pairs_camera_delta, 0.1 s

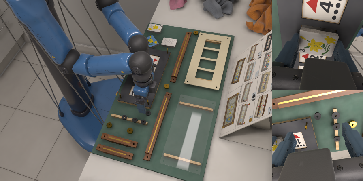R 40 34 1140, 11 57 82, -33 80 -51, 94. L 28 -61 1288, 9 50 86, -94 -23 23, 69. Base. Camera 1074, -11 -57 -82

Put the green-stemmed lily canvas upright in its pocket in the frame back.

R: position x=+0 y=+0 z=+0 | L: position x=+0 y=+2 z=+3 rotation rx=+0.1 ry=+0.0 rz=+0.0 grip=-10 | base forward=+0 left=+0 turn_left=+0.0
